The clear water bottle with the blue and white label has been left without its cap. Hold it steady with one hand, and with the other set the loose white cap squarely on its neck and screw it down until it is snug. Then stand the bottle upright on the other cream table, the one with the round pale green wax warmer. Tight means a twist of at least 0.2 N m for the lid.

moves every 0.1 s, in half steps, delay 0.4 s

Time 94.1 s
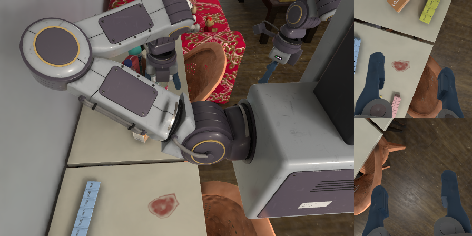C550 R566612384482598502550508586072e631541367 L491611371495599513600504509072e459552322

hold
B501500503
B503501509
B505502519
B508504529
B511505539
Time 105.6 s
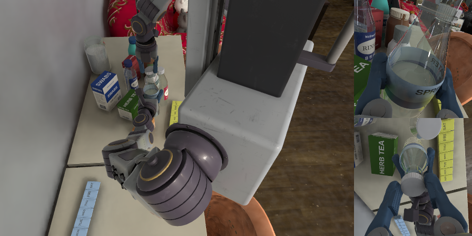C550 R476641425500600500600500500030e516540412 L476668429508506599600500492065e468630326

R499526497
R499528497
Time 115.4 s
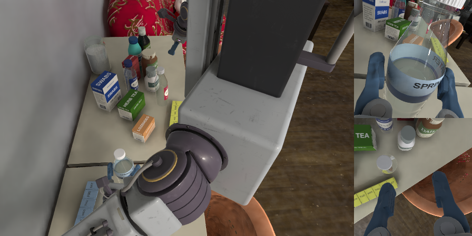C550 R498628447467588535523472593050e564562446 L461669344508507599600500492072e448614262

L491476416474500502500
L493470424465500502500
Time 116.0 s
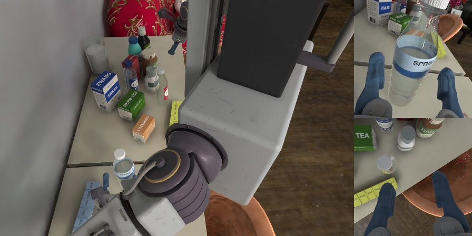C550 R498628447467588535523472593050e564562446 L459666330508517598600500492072e451601249

hold
hold
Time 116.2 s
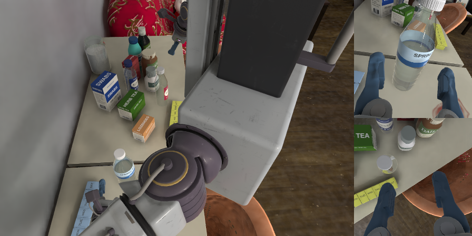C550 R498628447467588535523472593050e564562446 L458663325507528596600501493072e457593241

hold
hold
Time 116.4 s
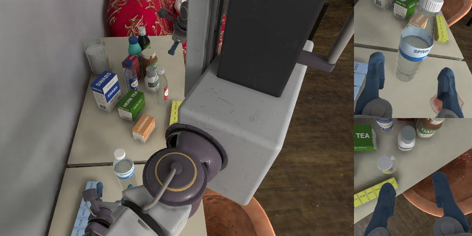C550 R498628447467588535523472593050e564562447 L459661323506535594600500493072e465593235

hold
hold
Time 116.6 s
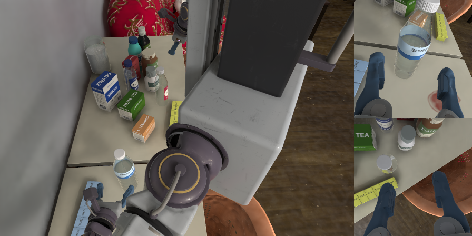C550 R498628447467588535523472593050e564562446 L459661323507536593600500493072e466593234

hold
hold
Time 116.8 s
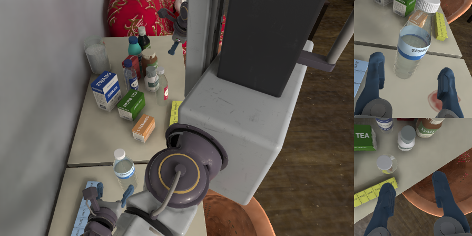C550 R498628447467588535523472593050e564562446 L459661322507536593600500493072e466593234

hold
hold
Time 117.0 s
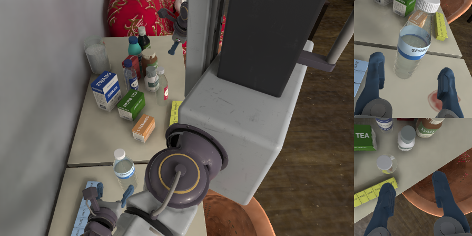C550 R498628447467588535523472593050e564562446 L459661322507536593600500493072e466593234

hold
hold
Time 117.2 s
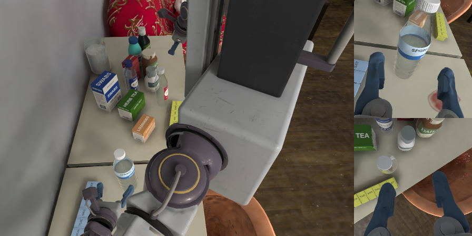C550 R498628447467588535523472593050e564562446 L459661322507536593600500493072e466593234

hold
hold
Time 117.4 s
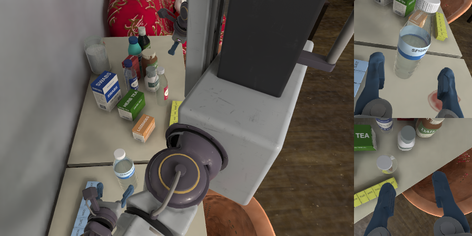C550 R498628447467588535523472593050e564562446 L459661322507536593600500493072e466593234

done
